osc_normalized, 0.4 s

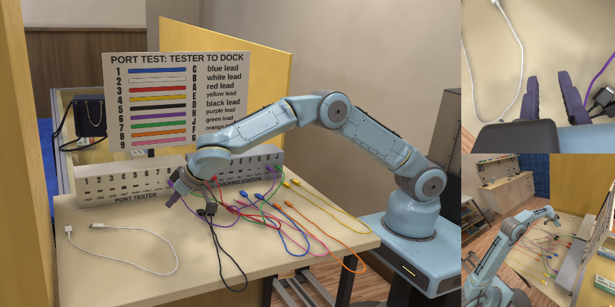R 799 -141 80, 46 -34 -82, -67 -74 -7, 25. Base. Camera 1055 758 599, -39 -84 -38, -91 41 5

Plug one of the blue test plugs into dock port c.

[0.264, 0.091, -0.014, -0.008, 0.007, 0.084, 0.31, 0.000, 0.000, 0.000]
